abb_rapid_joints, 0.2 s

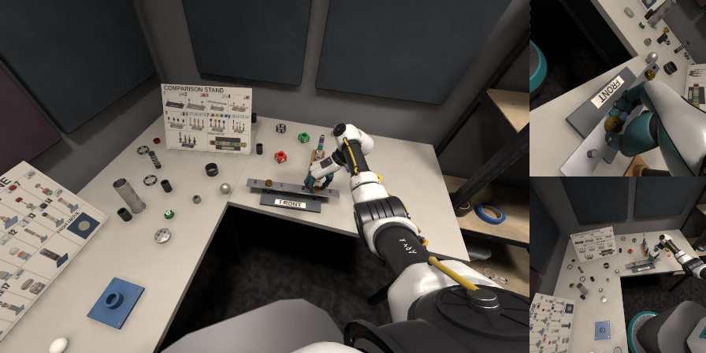R joints 40 28 52 58 -97 -92, 504 -380 81, 0 0 -100, 20 98 0, 21, tips 15 28 124, 24 64 125, 6 64 125, -10 40 63, -21 40 56. Torso joints 435. Base. Head -18 48. Camera 69 -29 736, 63 -20 -75, -31 -95 0
MoveAbsJ [39.7,27.7,51.7,57.9,-96.7,-91.7], vmax, fine, tool0;
g_MoveTo 21.1;
Set_thumb [14.9,28.4,124.4];
Set_index [23.7,64.5,125.0];
Set_middle [6.5,64.5,125.4];
Set_ring [-9.6,40.1,62.6];
Set_little [-20.9,39.6,56.2];
Set_torso [434.8];
Set_base [0.0,0.0,0.0];
Set_head [-18.0,48.1];

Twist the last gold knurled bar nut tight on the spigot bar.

MoveAbsJ [26.9,31.2,70.3,61.5,-84.1,-65.2], vmax, fine, tool0;
g_MoveTo 6.3;
Set_thumb [15.9,41.4,120.4];
Set_index [22.7,58.3,123.2];
Set_middle [6.1,56.9,122.4];
Set_ring [-9.7,40.1,60.2];
Set_little [-20.9,39.6,54.6];
